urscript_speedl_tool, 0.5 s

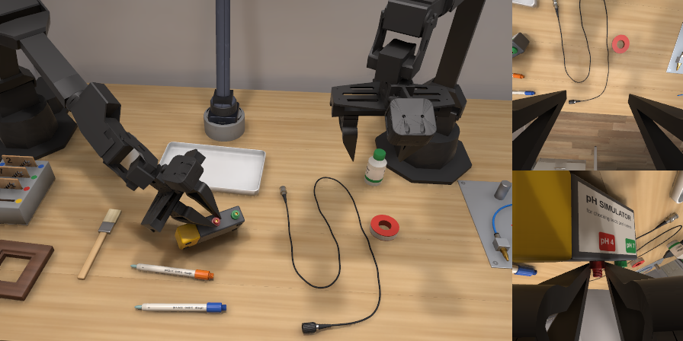R -71 581 509, 71 70 -10, 43 -31 85, 15. L 178 408 482, 2 100 -1, 100 -2 -3, 66. Camera 662, 0 67 74, 100 -1 0

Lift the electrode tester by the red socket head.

speedl(in_tool([0.030, 0.021, -0.019, -0.18, -0.54, -0.90]), a=5) # right
rq_move(216) # right
speedl(in_tool([0.000, 0.000, 0.000, 0.00, 0.00, 0.00]), a=5) # left
rq_move(0) # left
